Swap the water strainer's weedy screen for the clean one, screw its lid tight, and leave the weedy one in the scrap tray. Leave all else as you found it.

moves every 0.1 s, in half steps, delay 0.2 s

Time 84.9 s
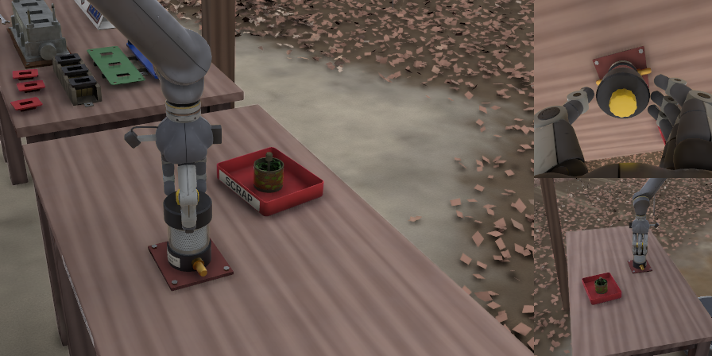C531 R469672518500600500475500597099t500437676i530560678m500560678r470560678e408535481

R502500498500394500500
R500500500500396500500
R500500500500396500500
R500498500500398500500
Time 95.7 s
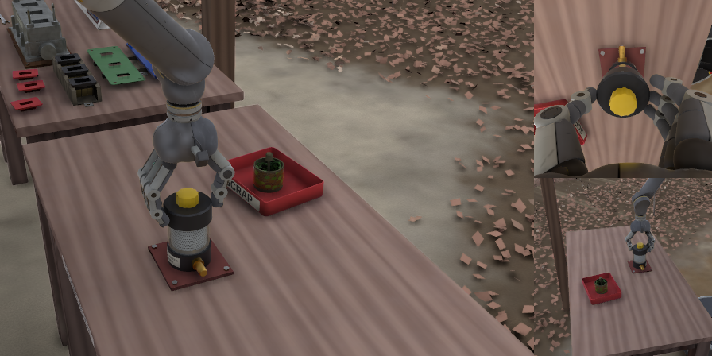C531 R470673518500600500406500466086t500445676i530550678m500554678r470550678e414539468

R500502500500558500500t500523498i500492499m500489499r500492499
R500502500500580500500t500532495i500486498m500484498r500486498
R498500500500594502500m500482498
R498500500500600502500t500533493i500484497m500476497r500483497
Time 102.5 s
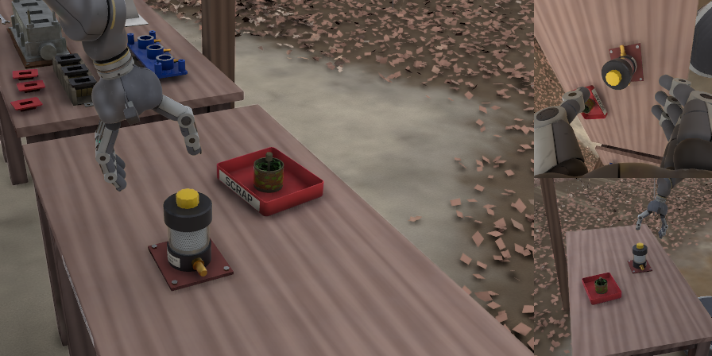C531 R457646513527596511406529481114t500430676i530568678m500568678r470567678e359523519

hold
hold
hold
hold
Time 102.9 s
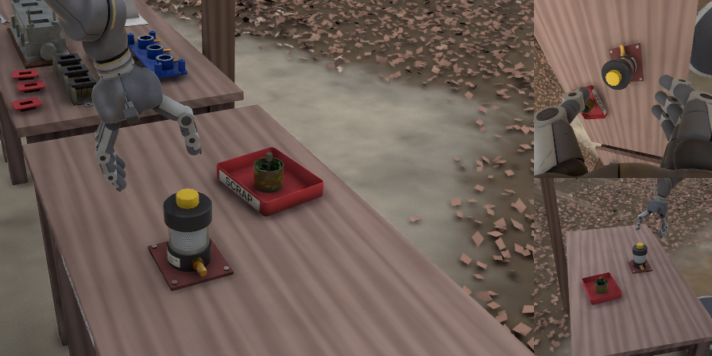C531 R457646513527596511406529481114t500430676i530568678m500568678r470567678e359523519

hold
hold
hold
hold
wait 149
done
